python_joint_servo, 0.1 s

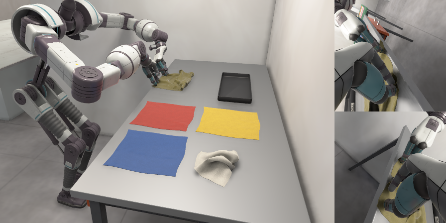R joints 98 35 -83 125 52 -58 -3, 579 101 880, 39 0 -92, 2 100 1, 8, tips 20 40 152, 23 82 153, 8 54 93. L joints 75 79 -58 124 100 -43 -76, 596 272 880, 49 -7 -87, 14 99 -1, 0, tips 22 -46 152, 25 -65 152, 9 -56 79. Torso joints 403. Base. Camera 1013 -1356 1435, -22 87 -44, 97 24 0
right.servo_j([1.717, 0.604, -1.442, 2.184, 0.904, -1.009, -0.050])
right.gripper.move(0.008)
right.move_thumb(0.020, 0.040, 0.152)
right.move_index(0.023, 0.082, 0.153)
right.move_middle(0.008, 0.054, 0.093)
left.servo_j([1.309, 1.375, -1.004, 2.159, 1.746, -0.749, -1.325])
left.gripper.move(0.000)
left.move_thumb(0.022, -0.046, 0.152)
left.move_index(0.025, -0.065, 0.152)
left.move_middle(0.009, -0.056, 0.079)
torso.move(0.403)
base.move(0.000, 0.000, 0.000)

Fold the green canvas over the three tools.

right.servo_j([1.726, 0.604, -1.438, 2.157, 0.975, -1.005, -0.070])
right.gripper.move(0.025)
right.move_thumb(0.022, 0.026, 0.153)
right.move_index(0.022, 0.094, 0.154)
left.servo_j([1.307, 1.369, -1.008, 2.153, 1.741, -0.750, -1.325])
left.move_thumb(0.024, -0.065, 0.145)
left.move_index(0.028, -0.052, 0.147)
